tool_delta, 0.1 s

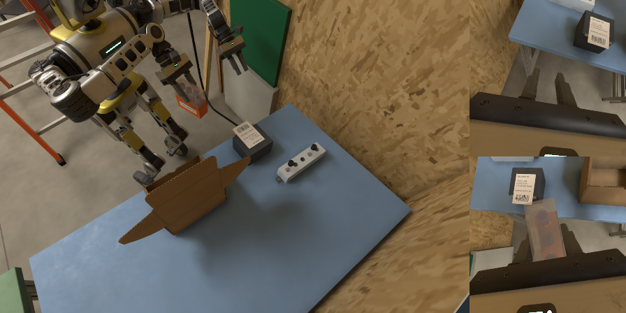R -154 574 583, 47 82 -34, -59 0 -81, 44. L 27 650 800, 47 68 -56, -76 0 -64, 29. Base. Camera 1656, 0 86 50, 100 1 0

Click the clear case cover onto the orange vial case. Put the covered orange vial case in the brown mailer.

R500500499500500500490 L500501499 B503500497
